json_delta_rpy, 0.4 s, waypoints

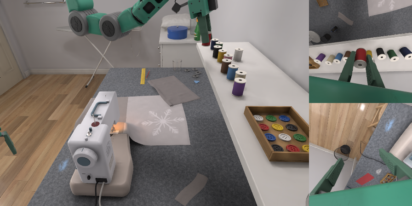R 228 -238 223, 0 0 -100, 0 100 0, 104. L 497 482 541, 24 13 -96, -45 89 1, 28. Base. Camera 936 -46 738, -69 47 -55, 58 81 -3

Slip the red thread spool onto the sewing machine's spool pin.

{"right": {"position": {"x": 0.2, "y": 0.1, "z": 0.3}, "rotation": {"roll": 0.1, "pitch": -0.1, "yaw": 0.0}}, "left": {"position": {"x": -49.4, "y": -143.4, "z": -43.4}, "rotation": {"roll": -0.6, "pitch": 0.6, "yaw": -12.3}, "grip": 0.00}, "base": {"forward": -0.2, "left": 0.0, "turn_left": 0.0}}
